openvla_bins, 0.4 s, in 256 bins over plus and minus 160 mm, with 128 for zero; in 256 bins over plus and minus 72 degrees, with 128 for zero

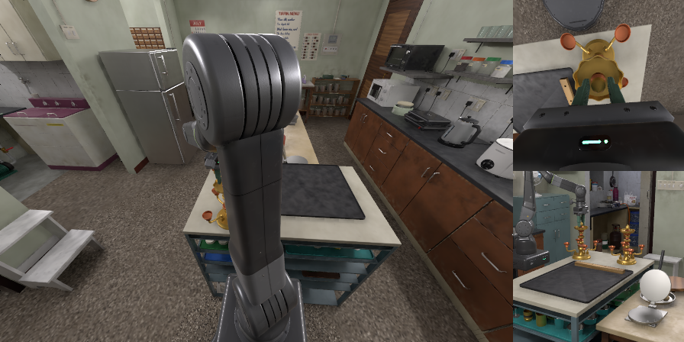R -124 39 675, 0 79 62, -99 -7 8, 33. Base. Camera 679, 0 -79 -61

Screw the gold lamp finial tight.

128 128 128 127 56 72 77 128 128 128
